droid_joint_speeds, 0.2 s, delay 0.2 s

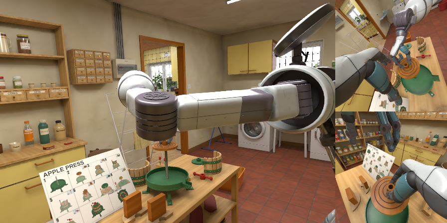R joints 90 17 -73 93 -110 56 -136, 686 256 299, -28 38 -88, 80 61 1, 12, tips 21 35 153, 23 80 155, 9 56 79. L joints 104 71 -71 101 105 -69 -24, 679 368 426, 0 0 -100, -61 79 0, 119, tips 21 14 152, 33 -129 154, 9 -130 154. Torso joints 502. Camera -216 1003 628, 75 -65 -14, -66 -75 -5

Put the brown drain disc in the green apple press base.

[-0.05, 0.00, -0.03, 0.00, -0.05, -0.04, 0.00, 1.00, 0.000, 0.000, 0.000, 0.000, 0.000, 0.000, 0.000, 0.000, 0.000, 0.00, 0.00, 0.00, 0.01, 0.00, 0.00, 0.00, 0.00, 0.000, 0.000, 0.000, 0.000, 0.000, 0.000, 0.000, 0.000, 0.000, 0.000]
